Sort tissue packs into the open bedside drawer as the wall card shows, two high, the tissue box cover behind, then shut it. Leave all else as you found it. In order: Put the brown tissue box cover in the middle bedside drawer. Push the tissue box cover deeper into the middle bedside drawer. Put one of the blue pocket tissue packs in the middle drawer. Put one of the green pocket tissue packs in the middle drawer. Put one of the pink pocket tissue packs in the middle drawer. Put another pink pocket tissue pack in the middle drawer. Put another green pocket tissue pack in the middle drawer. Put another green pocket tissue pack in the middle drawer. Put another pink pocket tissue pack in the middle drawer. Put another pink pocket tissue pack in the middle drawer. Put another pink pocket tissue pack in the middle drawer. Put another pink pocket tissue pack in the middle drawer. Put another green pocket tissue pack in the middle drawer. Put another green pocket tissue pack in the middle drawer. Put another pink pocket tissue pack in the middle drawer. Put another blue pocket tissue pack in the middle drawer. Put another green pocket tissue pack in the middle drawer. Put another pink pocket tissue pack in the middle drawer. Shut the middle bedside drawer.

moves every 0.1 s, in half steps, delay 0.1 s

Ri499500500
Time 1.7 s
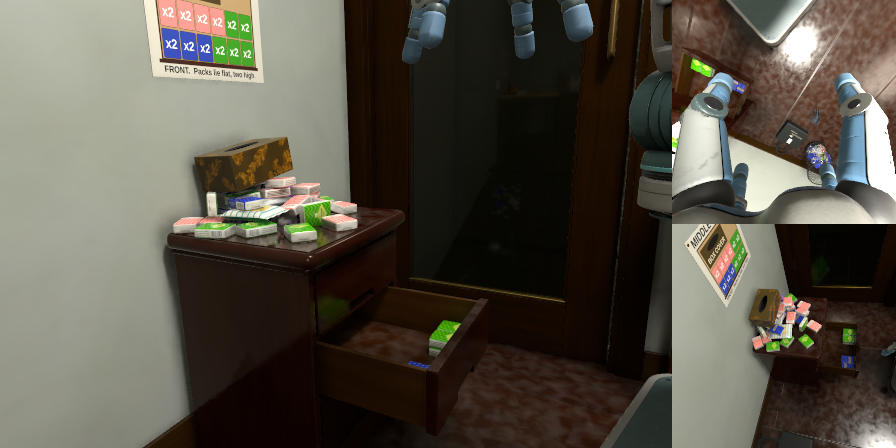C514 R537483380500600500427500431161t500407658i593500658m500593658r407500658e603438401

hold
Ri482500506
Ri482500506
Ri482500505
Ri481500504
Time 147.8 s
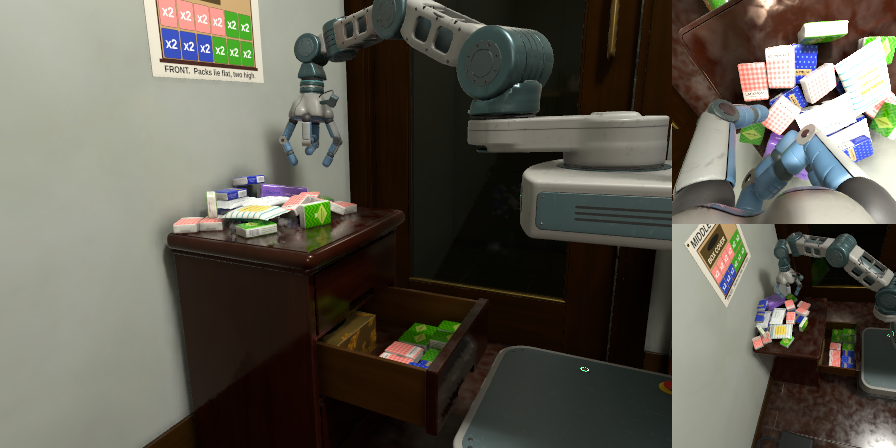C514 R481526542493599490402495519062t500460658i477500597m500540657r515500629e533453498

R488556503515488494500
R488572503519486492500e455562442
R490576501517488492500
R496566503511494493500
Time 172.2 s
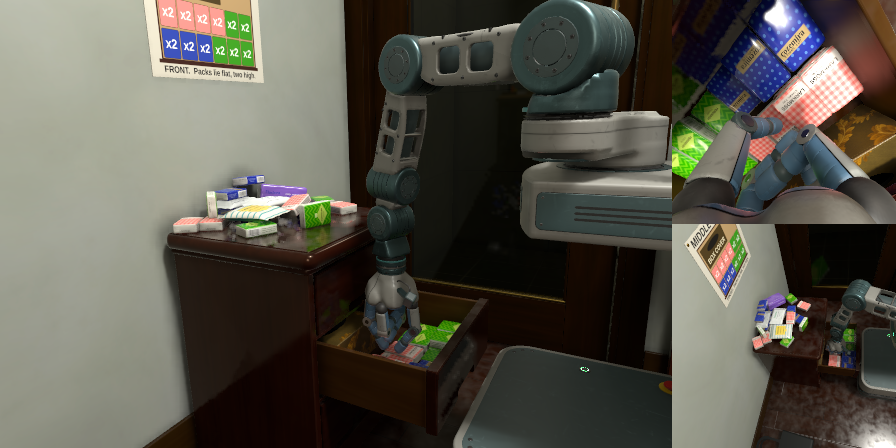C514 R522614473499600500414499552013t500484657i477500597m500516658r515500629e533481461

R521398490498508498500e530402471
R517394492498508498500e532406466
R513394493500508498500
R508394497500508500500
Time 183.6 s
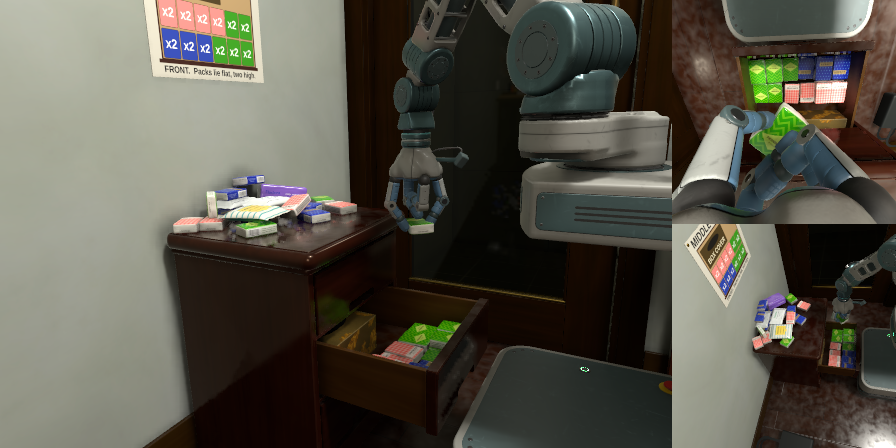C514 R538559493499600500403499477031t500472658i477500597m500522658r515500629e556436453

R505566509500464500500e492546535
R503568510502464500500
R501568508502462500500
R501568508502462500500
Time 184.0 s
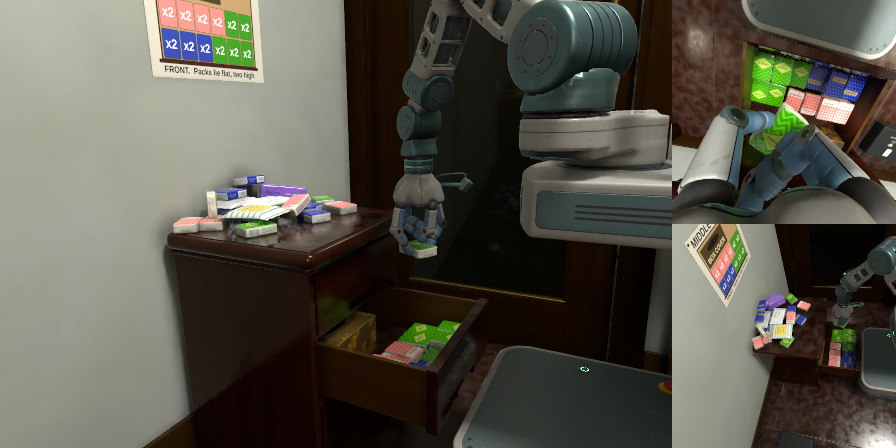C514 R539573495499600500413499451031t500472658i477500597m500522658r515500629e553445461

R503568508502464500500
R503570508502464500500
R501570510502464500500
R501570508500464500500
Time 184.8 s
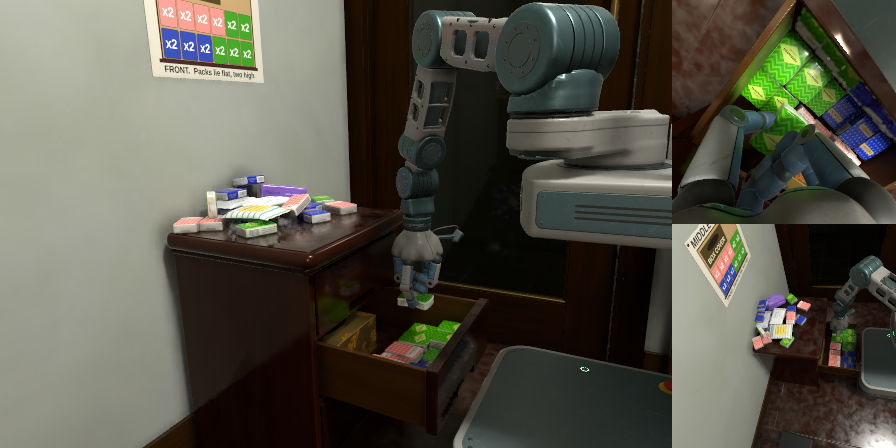C514 R539604499499600500447499415031t500472658i477500597m500522658r515500629e548471476

R491570505
R496558502
R502542498
R507528495
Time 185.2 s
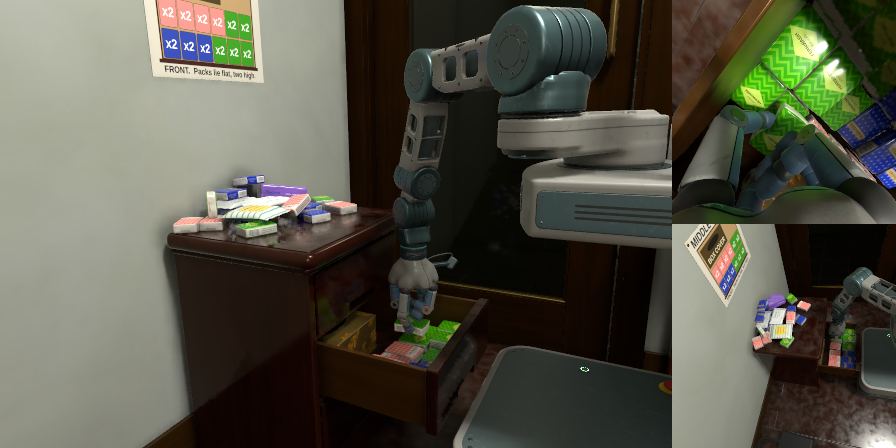C514 R537620500499600500449499414031t500472658i477500597m500522658r515500629e545486480

R506514497
Re508508485
hold
hold
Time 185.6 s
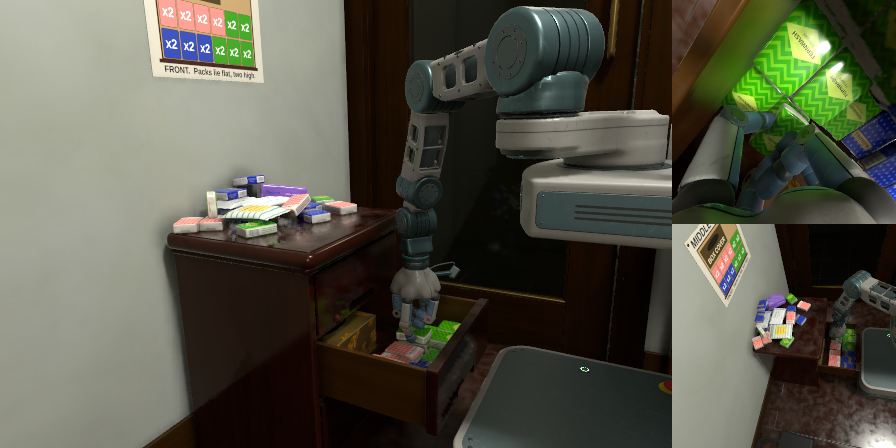C514 R538624499499600500448500414031t500472658i477500597m500522658r515500629e546489479

hold
Rt500488500m500507499
Rt500487500
Rm500507499
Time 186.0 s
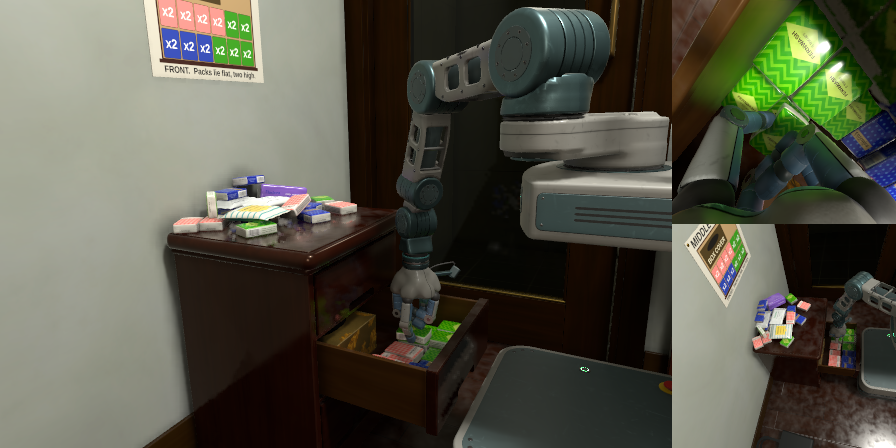C514 R538624499499600500448500414034t500470658i477500597m500523658r515500629e547489478

Rm500509500
Rm500510500
Rm500511500
Rm500508500
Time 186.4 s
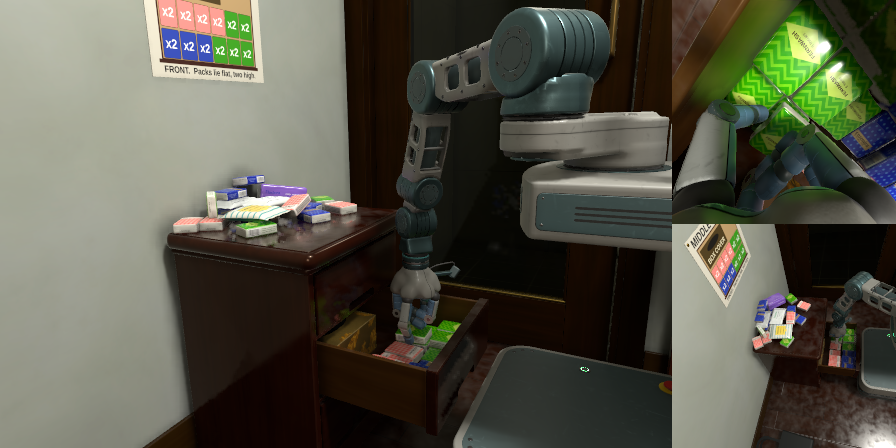C514 R538624499499600500448500414055t500459658i477500597m500533657r515500629e547489478

hold
hold
R502484498500502500500
R504464497500504502500
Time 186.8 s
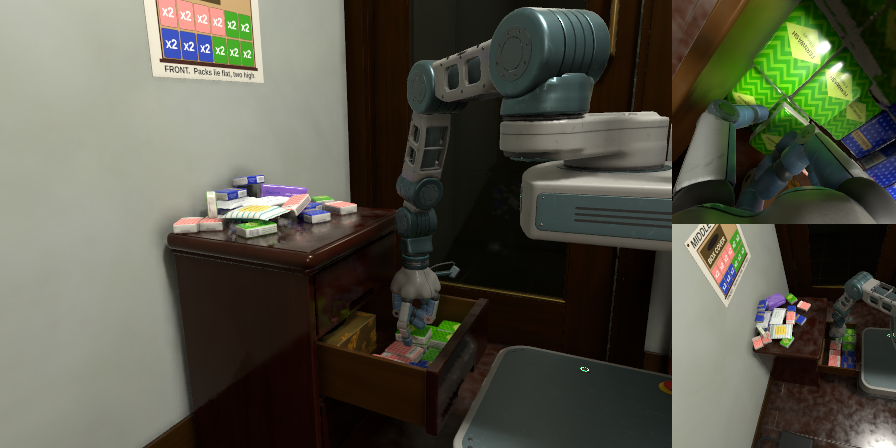C514 R538624499499600500448500414062t500459658i477500597m500541657r515500629e547489478

R509434495500506502500
R513408493502508500500
R515392492502510500500
R515390494500510502500
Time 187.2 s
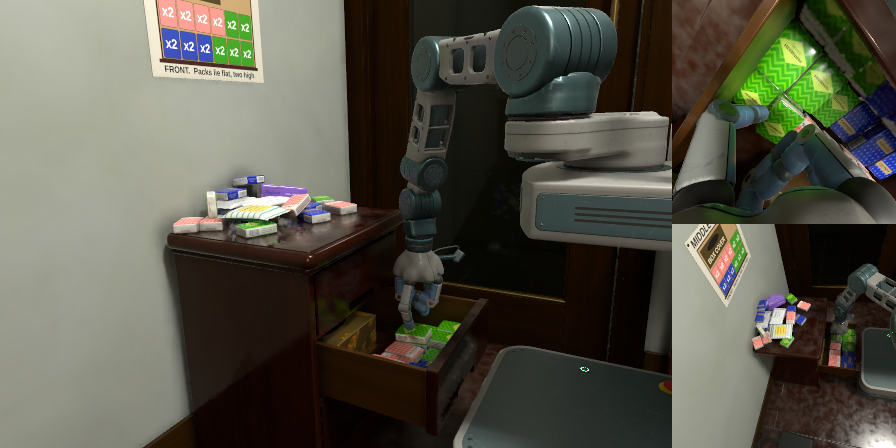C514 R540611498498600502445500417063t500459658i477500597m500541657r515500629e549477476

R512388497500510502500e527406461
R510388501500510500500e524408454
R510386503500512500500e524410451
R509388507500512502500
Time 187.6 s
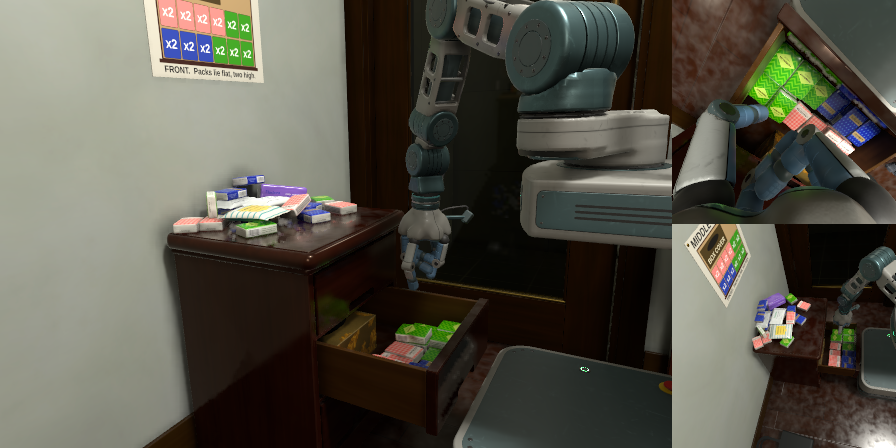C514 R543587497497600503439501421063t500459658i477500597m500541657r515500629e554456468

R507388507500510502500
R505386509500510500500
R503388512500512500500
R498390518500512502500
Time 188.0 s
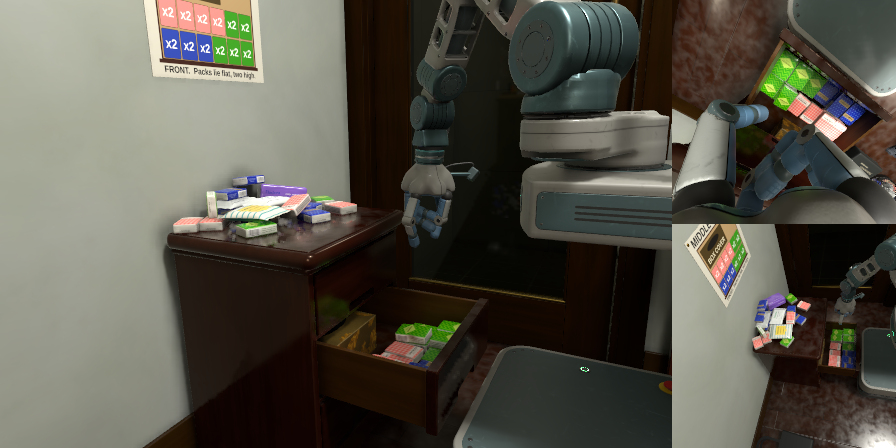C514 R544563499496600505433501426063t500459658i477500597m500541657r515500629e559439457

R486394531500512502500
R473400541500514502500
R455414555500514502500
R442432566500514502500e478506517
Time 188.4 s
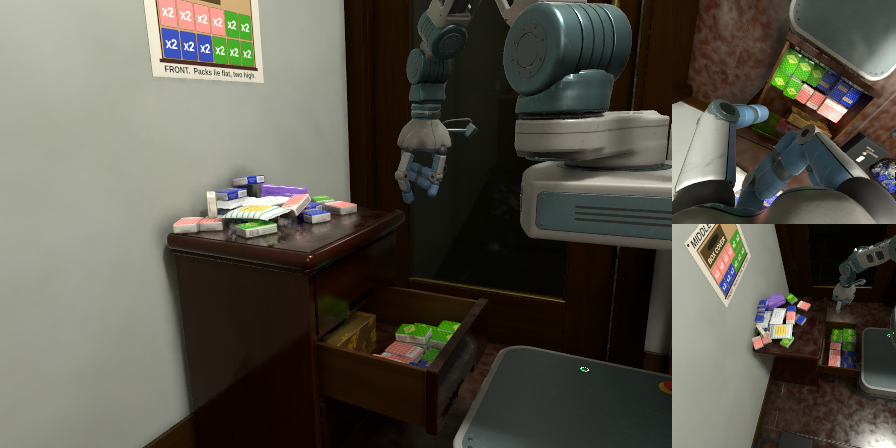C514 R542541505495600507426501433063t500459658i477500597m500541657r515500629e561429448

R431454574502514502500
R424472579502512502500
R419488583502512502500
R418496581502512502500
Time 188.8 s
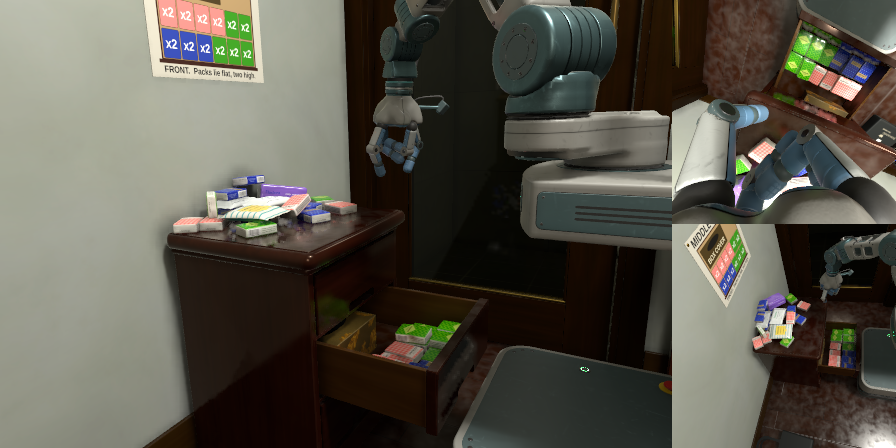C514 R528530519495600508420500440063t500459658i477500597m500541657r515500629e555431455

R418498579504510502500
R418500579504510502500
R418502581504510502500e452550567
R418504579502510504500e455556569
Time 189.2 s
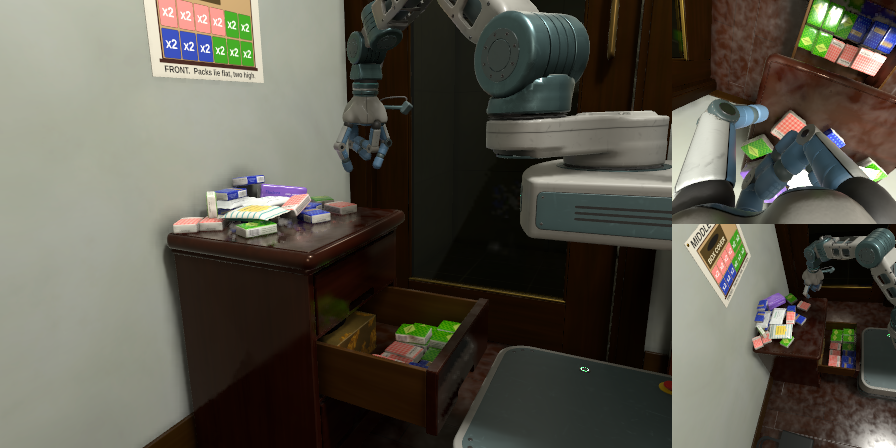C514 R511529536495599510415501447063t500459658i477500597m500541657r515500629e544439469

R420506577502510504500
R425508572504508502500
R441512553504506502500
R460514531
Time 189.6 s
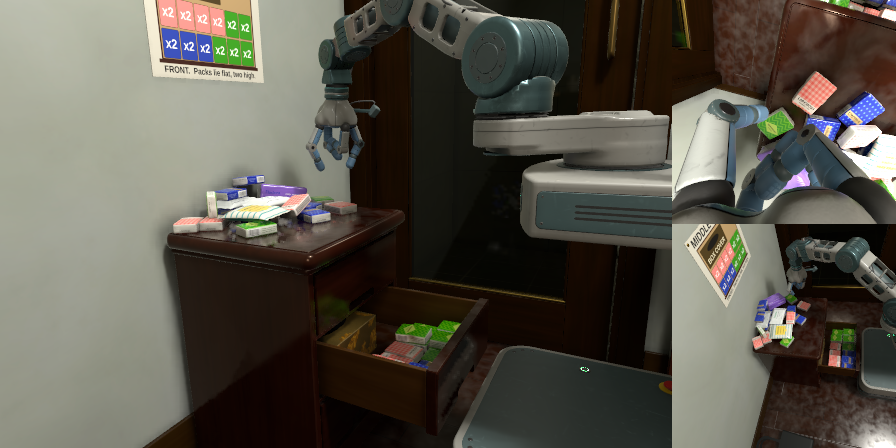C514 R494530552495599511412500453063t500459658i477500597m500541657r515500629e534451485

R480510516
hold
hold
hold
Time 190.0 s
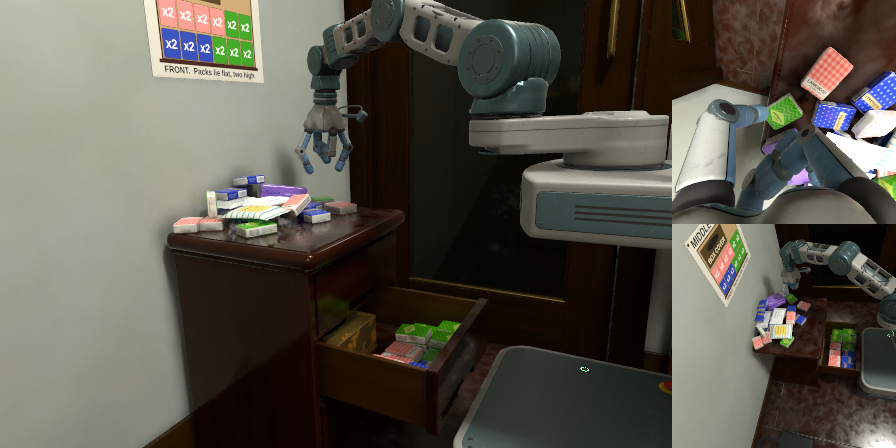C514 R489532557494599512411500454063t500459658i477500597m500541657r515500629e531455489

hold
R500514502
R498532504
R497558508
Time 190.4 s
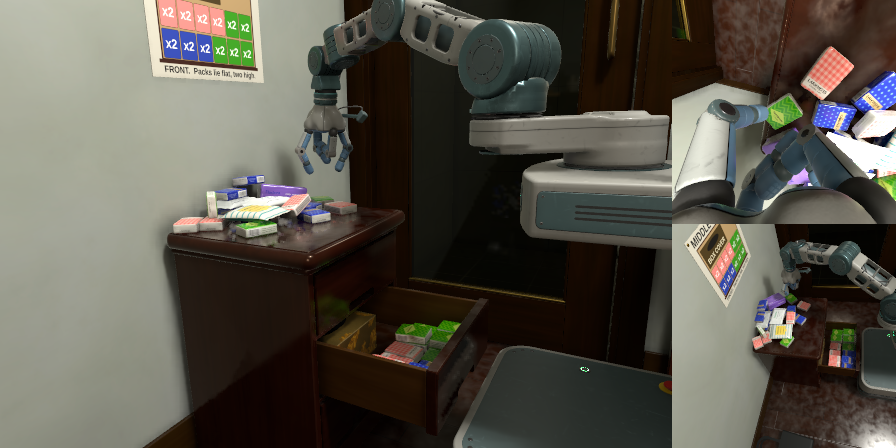C514 R489533557494599512411500454063t500459658i477500597m500541657r515500629e531456489

R495574509
R495574507e492542513
R495562507e495540507
R497546506
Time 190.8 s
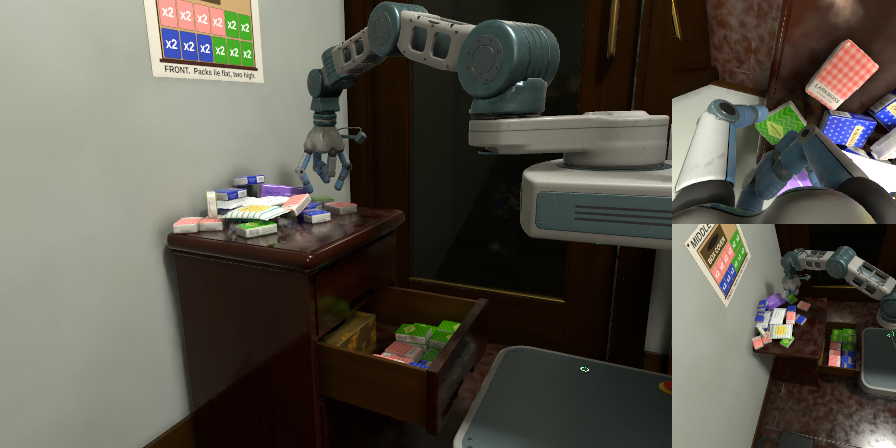C514 R488547558494599512411500454063t500459658i477500597m500541657r515500629e530463492

R498534504
R500518502
hold
R500500500
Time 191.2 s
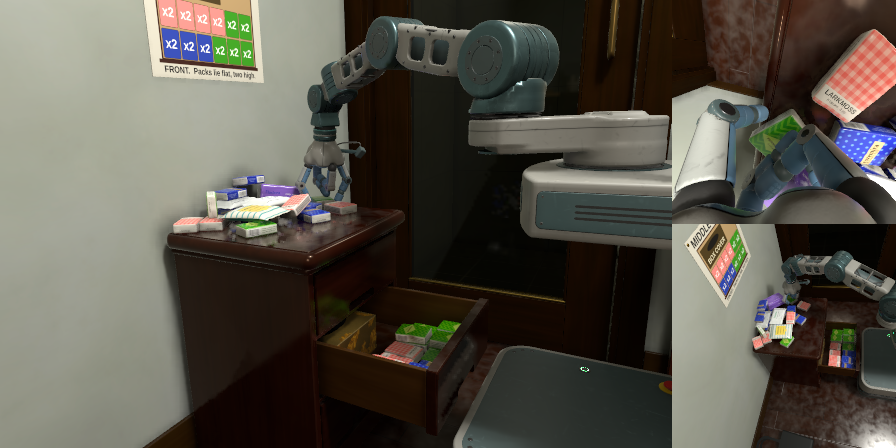C514 R487555559494599512411500454063t500459658i477500597m500541657r515500629e529468494

hold
hold
Rt500514499m500492501
hold
Rm500492501
